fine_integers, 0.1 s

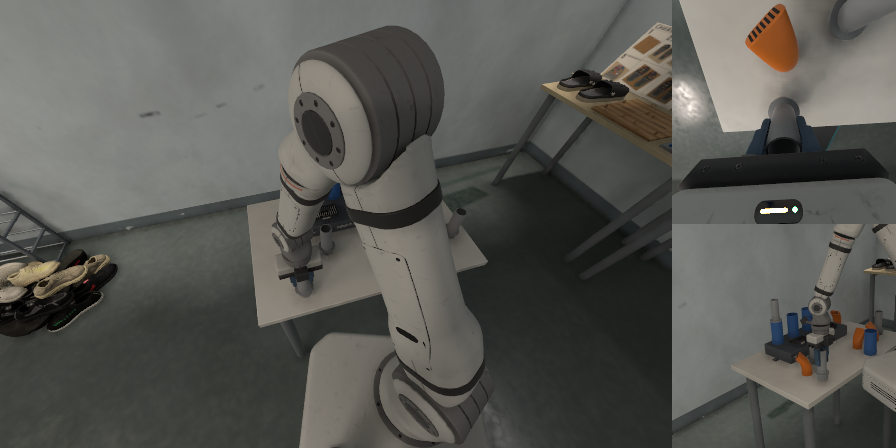R 313 268 91, -1 0 -100, 35 -94 -1, 35. Base. Camera -1 155 753, 62 4 -79, 6 -100 0
31348,26781,9140,-30870,-5535,126,3531,0,0,0

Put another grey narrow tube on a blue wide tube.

31366,26799,11777,-30869,-5529,122,2594,9,1,0
